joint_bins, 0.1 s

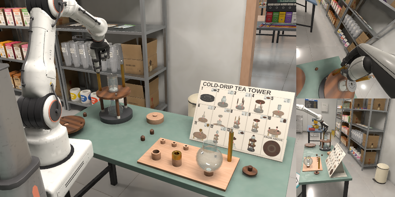R joints 0 18 96 20 38 -53, 719 84 296, 3 3 -100, 91 41 3, 6, tips 22 51 176, 34 79 178, 9 77 177, -14 61 80, -31 59 73. Torso joints 474. Camera -640 -561 731, 89 24 -39, 23 -97 -5

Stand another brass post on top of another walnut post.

128 128 128 128 128 128 0 127 123 129 129 132 129 128 130 128 128 128 128 128 128 128 128
